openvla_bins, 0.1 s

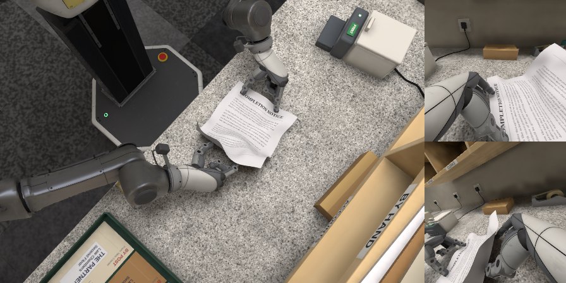R 27 29 882, 42 -54 73, 84 53 -9, 38, tips 12 13 134, 16 88 136, 7 47 80, -11 43 71. L 138 -117 988, -26 67 70, -90 -43 8, 62, tips 10 4 134, 17 -102 137, 7 -47 75, -11 -44 67. Camera 953, -1 -23 -97

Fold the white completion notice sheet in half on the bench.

131 123 126 124 126 129 94 128 128 128 128 128 128 128 128 128 128 128 128 128 128 128 128 128 128 145 128 128 128 128 128 128 128 128 128 128 128 128
